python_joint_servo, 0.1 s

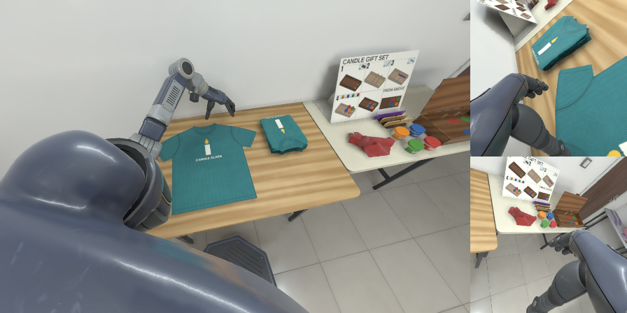R joints 83 98 -33 95 95 -110 17, 373 -393 1259, 0 0 -100, 100 0 0, 96, tips 15 -12 123, 21 106 124, 4 106 125, -13 107 122, -28 104 102. L joints 57 58 -48 67 72 -87 -55, 545 375 926, 0 0 -100, -67 74 0, 96, tips 15 12 123, 21 -106 124, 4 -106 125, -13 -107 122, -28 -104 102. Torso joints 579. Base. Head 30 56. Camera 95 35 1428, 48 28 -83, 50 -87 0
right.servo_j([1.452, 1.719, -0.580, 1.654, 1.652, -1.913, 0.289])
right.gripper.move(0.096)
right.move_thumb(0.015, -0.012, 0.123)
right.move_index(0.021, 0.106, 0.124)
right.move_middle(0.004, 0.106, 0.125)
right.move_ring(-0.013, 0.107, 0.122)
right.move_little(-0.028, 0.104, 0.102)
left.servo_j([1.003, 1.005, -0.839, 1.165, 1.263, -1.523, -0.966])
left.gripper.move(0.096)
left.move_thumb(0.015, 0.012, 0.123)
left.move_index(0.021, -0.106, 0.124)
left.move_middle(0.004, -0.106, 0.125)
left.move_ring(-0.013, -0.107, 0.122)
left.move_little(-0.028, -0.104, 0.102)
torso.move(0.579)
base.move(0.000, 0.000, 0.000)
head.move(0.522, 0.979)

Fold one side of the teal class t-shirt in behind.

right.servo_j([1.439, 1.712, -0.586, 1.653, 1.651, -1.907, 0.277])
head.move(0.521, 0.978)
